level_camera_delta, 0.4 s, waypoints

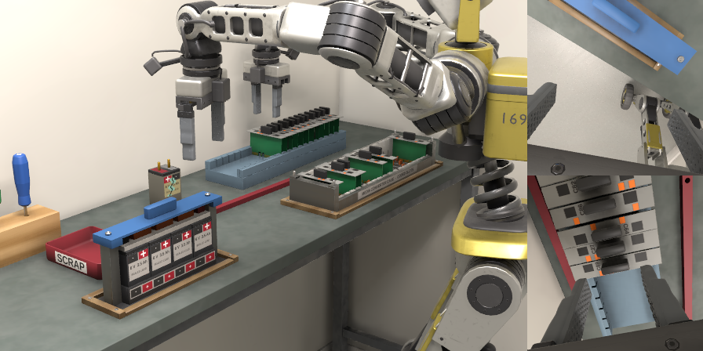R 2 537 2112, 0 100 0, 78 0 -63, 50. L -106 423 1441, 0 100 0, 35 0 94, 110. Base. Camera 687, 0 32 95, 100 1 0

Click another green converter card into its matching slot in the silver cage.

R498543499500500500500
